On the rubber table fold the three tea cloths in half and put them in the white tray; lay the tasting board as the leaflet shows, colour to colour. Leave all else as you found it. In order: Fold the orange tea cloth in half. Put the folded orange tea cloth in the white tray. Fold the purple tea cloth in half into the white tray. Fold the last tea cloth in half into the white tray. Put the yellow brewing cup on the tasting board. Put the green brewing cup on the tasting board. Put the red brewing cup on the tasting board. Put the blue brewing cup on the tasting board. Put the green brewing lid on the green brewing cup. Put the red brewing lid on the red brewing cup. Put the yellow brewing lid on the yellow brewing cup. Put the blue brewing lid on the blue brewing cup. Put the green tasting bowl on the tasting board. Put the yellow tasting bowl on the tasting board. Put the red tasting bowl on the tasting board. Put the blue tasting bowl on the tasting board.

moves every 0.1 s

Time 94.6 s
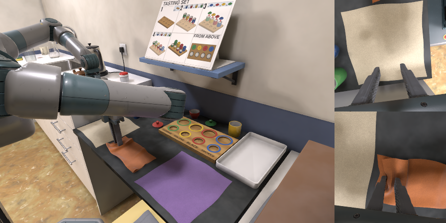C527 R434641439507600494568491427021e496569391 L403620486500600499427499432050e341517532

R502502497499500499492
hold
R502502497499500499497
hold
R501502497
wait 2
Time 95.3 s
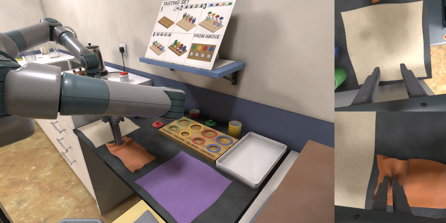C527 R435641439507600493568490427011e496569391 L403620486500600499427499432050e341517532

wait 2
R502502497500500500497
R502502496500500500507
R502502496500500500497
R501502497499500500497
Re500497502
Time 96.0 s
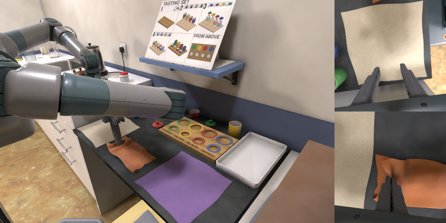C527 R435641439507600493568491427003e497569391 L403620486500600499427499432050e341517532

hold
hold
hold
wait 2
R501498498501499500500
R501495498502499501500
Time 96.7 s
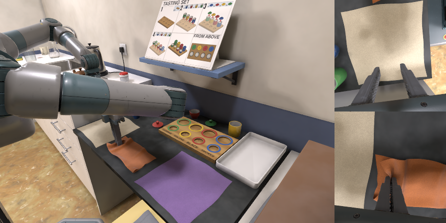C527 R435641439507600493568490427003e497568391 L403620486500600499427499432050e341517532

R500490498503500502500
R499486498504500503500
R499484499504500504500
R500485499504500504500
R500487499503500504500
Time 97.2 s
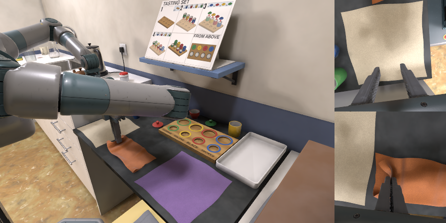C527 R435636438503600498568496427003e500566387 L403620486500600499427499432050e341517532

R500489499503500503500
R500492499
hold
hold
hold
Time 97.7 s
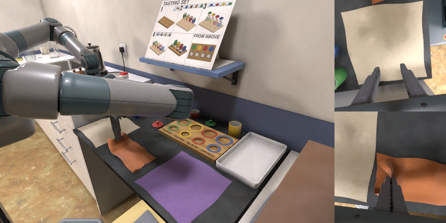C527 R435633438500600500569500427003e501565385 L403620486500600499427499432050e341517532

hold
R498503501
R496506503
R494508504
R494508504
hold
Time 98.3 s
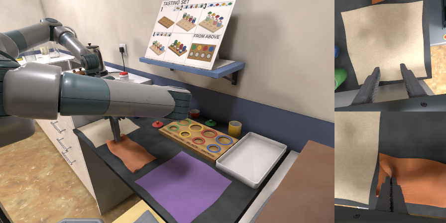C527 R434636440500600500569500427003e500567387 L403620486500600499427499432050e341517532

hold
hold
hold
R499500499500500500531 L500499499501500500484
hold
hold
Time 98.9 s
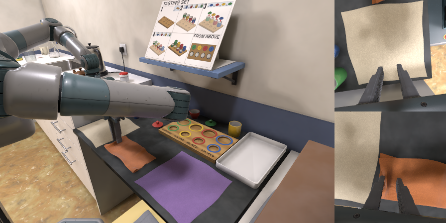C527 R433637440500600500569500427034e499567387 L403620486500600500427500432034e341517532

R500499499
hold
R500497500500501500500
R499495501
R498491501500503500500
R497489501500504500500 L500499498
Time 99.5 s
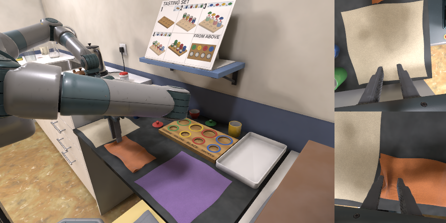C527 R433635441500600500567500426034e499567388 L403620486500600500427500432034e341517532

R497486501500505500500
R498485501500505500500 L501499497500499499500
R499485501501505500500 L502499496
R500487499501507500500 L502499495
R502488495500512500500 L503500492
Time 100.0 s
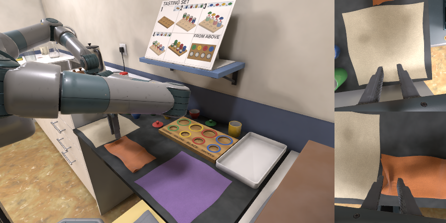C527 R432630441500600500561500421034e499565389 L403620486501600500428500431034e342517532

R505489490500517500500 L504500488
R509490482500521500500 L506500481
R514491474500523500500e513498475 L508500474
R519491466500524500500 L511500467
R522491462500524500500 L512501463e542501489
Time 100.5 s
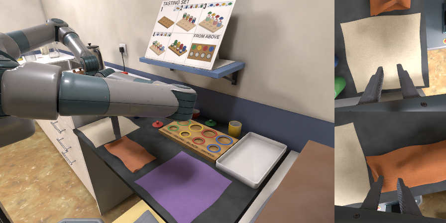C527 R437626433500600500535500406034e503564382 L407620477500600500428500431034e350518531

R523493460500524500500 L514501460
R523494459500524500500 L514501459
R521496461500524500500 L514502459500500500500
R519497464499524500500 L514503460
R517500466499524500500 L515504461
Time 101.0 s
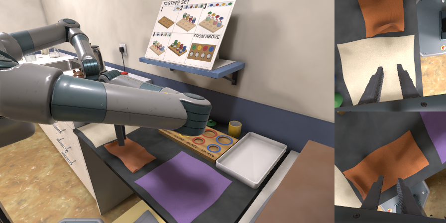C527 R446624418500600501501501400034e509564364 L413622461500600501428501431034e368519526

R516501468499524500500 L516505461
R516503470500524500500e506500459 L517507461
R515505471500524500500 L518509460
R514506471500523500500 L519510460
R514507472500523500500 L519511459e542513473
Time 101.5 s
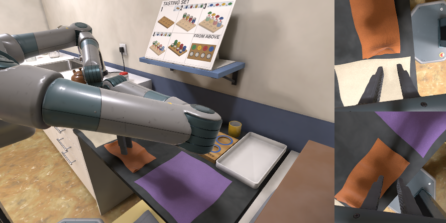C527 R453626406500600501468501405034e512565347 L420625445500600501428500431034e386524517

R513508474500521500500 L519511461
R511509477499520500500 L517512465
R509508481499517500500 L515510470
R506507485500514500500 L512509475
R504505489500510500500 L509506481
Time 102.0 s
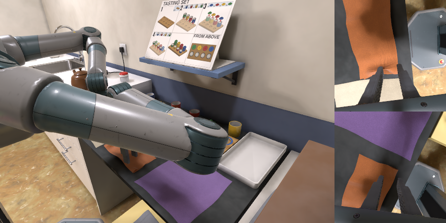C527 R458630397500600500446500416034e511566333 L427629432500600501428500431034e400529506

R503503492500507499500 L506505486
R501501495 L503502492
R500500498500502500500
R499500499500501500500
hold
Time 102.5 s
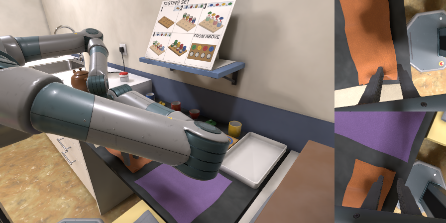C527 R458630396500600500442500419034e511567330 L429630430500600500428500431034e403531503

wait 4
R498499501 L498500501
hold
hold
L499499501
hold
hold
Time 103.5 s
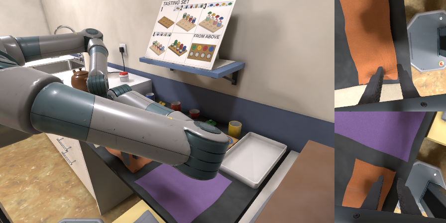C527 R458631396500600500442500419034e511567330 L429631430500600500428500431034e403531504

hold
R497506502500500499497 L497506500501500499497
R496513502501500498500 L495513499
R495519503e496512503 L494520499502501498500
R494522503502500498500e496512502 L493522499
R494520503502500498500e496512502 L494521499502501498500
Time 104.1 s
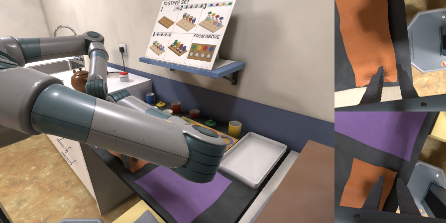C527 R457636397502600501442502419031e510570331 L427636430502600502427502431031e404535503

R495518503502500498500 L494518498502500498500
R496513502 L495513499
R497509501501500498500 L497508499
L498505500500500499500
hold
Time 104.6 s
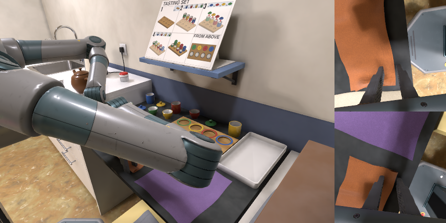C527 R456641397504600503442505419031e508574332 L426641429503600504427505432031e405539502

L498501500
hold
hold
R500501502500500500491 L500501501500500500491
R501500503 L501501503
R501500503
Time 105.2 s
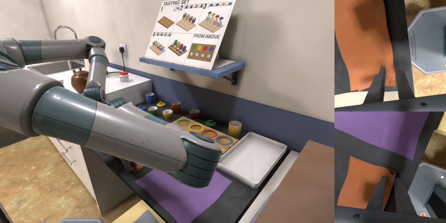C527 R456641398504600503442505419022e508574332 L426641430504600504427505432022e404539502

hold
L501501502
hold
hold
hold
hold
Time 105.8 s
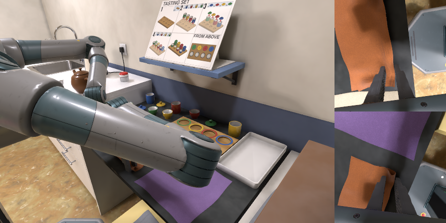C527 R456641398504600503442505419022e508574332 L427641430504600503427505432022e404539502

R501500503500500500492 L501501503500500500491
R502500504 L503500504
R502500504500500500497
hold
hold
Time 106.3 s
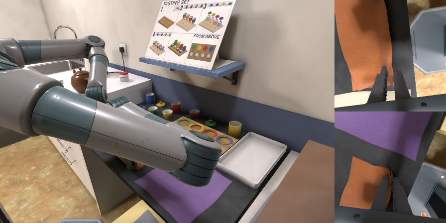C527 R457641399504600503442505419012e509574332 L427641431503600503427505432014e404539503

hold
hold
hold
R501500503500500500497 L501501503501500499497
R502500504 L503500504
R502500504 L503500504500500499497
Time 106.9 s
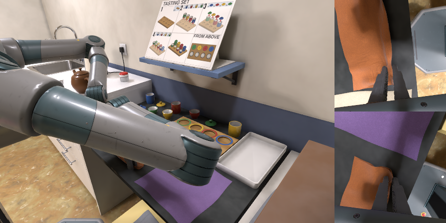C527 R457641400504600503442505419010e509574333 L428641431504600504427505432011e404539503

R502500503500500500497 L502500503500500500500
L500501502500500500497
R500500500500500499497
R500500500 L499501500500500500497
hold
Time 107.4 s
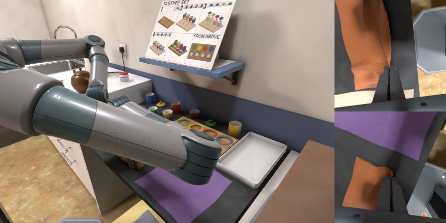C527 R458641400504600503442505419002e509574333 L429641432504600504427505432002e404538503

R500500500500500500500
hold
R500500499500500500507
L498501500500500500507
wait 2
R500499500 L498500500e501497499
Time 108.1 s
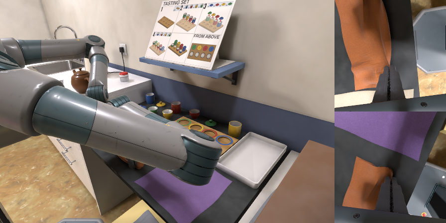C527 R458641400504600504442505419003e509574333 L429641432504600504427506432003e404538503

R500495500e500494501 L498496500e501493499
R500488500e500486501 L498489500e501487500
R499479499e500478500 L498479500e500479500
R499471499e501472500 L498471500e500472501
R498466499e501470501 L498466500e499468501
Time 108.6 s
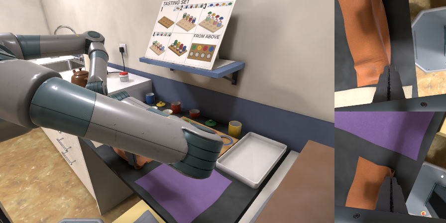C527 R458636400504600503442505419003e509568333 L429636432504600504427505432003e404532503

R499465500e501469501 L499466500e499468501
R499466500e501469501 L499466500e499469501
R499469500e501470501 L499469500e499470501
R499472500e500472500 L499472500e500473500
R499472500e500472500 L499473500e500473500
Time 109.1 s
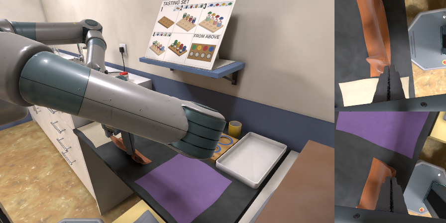C527 R458623400504600503442505419003e509556333 L429623432504600504427505432003e404520503

R499472500e500472500 L499472500e500473500
R499472500e500472500 L498472500e499473501
R499472500e500472500 L498472500e499472501
R499473500e500472500 L498473500e499473501
R498476500e499474499 L499477500e500476500
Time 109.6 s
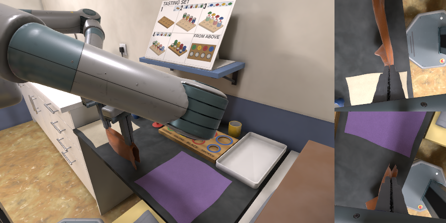C527 R458612400504600503442505419003e509544333 L429612432504600504427505432003e404509503

R498483500e499481499 L499483500e501483500
Re500489499
R499496500
hold
hold
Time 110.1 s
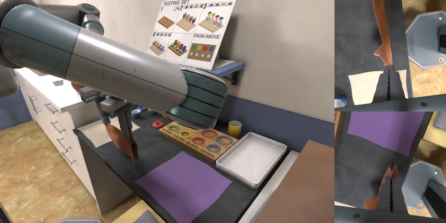C527 R458608400504600503442505419003e509540333 L429608432504600504427505432003e404504502

hold
hold
hold
hold
hold
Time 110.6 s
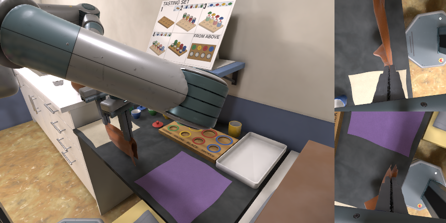C527 R458608400504600503442505419003e509540333 L429608432504600504427505432003e404504502

hold
hold
hold
hold
hold
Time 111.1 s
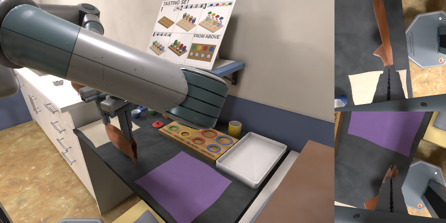C527 R458608400504600503442505419003e509540333 L429608432504600504427505432003e404504502

hold
hold
hold
hold
hold
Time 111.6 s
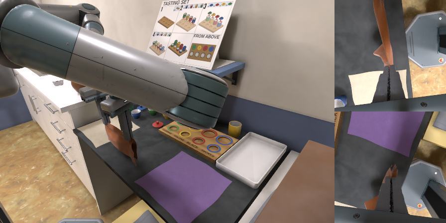C527 R458608400504600503442505419003e509540333 L429608432504600504427505432003e404504502

hold
R501498501500499500500 L498499500500498500500
R503498503500497500500 L499498500500496500500
R506496507499494499500 L499497499499494500500
R509495509499492499500 L500496499499491500500
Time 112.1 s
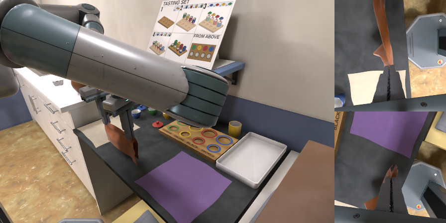C527 R459607402504600503445505417003e509539333 L429607431503600503430505428003e404504503

R511494512498489499500 L500495498498489499500
R514494514498488499500 L501494498498487499500
R515493515498487499500 L501493497498485499500
R516493516498486499500 L501493497498484499500
R515493515498486500500 L501494496498484499500
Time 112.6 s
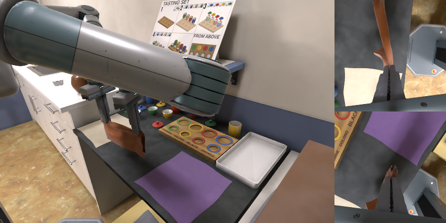C527 R466605407504600501461503408003e511535337 L430605431504600501446503416003e402506504

R515494516498486499500 L502494496498485499500
R515494515498486499500e505487511 L502494496498485500500
R515494515499485499500 L502495496498485500500
R515495515498485499500 L502495496497484500500
R514495515498485499500 L502496495497484499500
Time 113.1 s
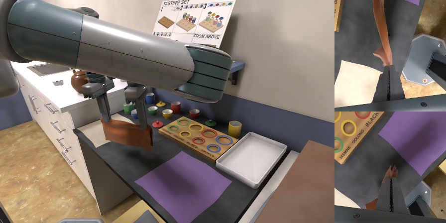C527 R472603414505600499480500402003e512531341 L431603429505600499465501406003e402508505

R513496515499485498500 L502496496498483499500
R513496516500484498500 L503496496498483498500e499503500
R512496517500483497500 L503496496499482498500e500503500
R511496518500482497500 L504497495498482498500
R510496519501482496500 L504497495498481498500
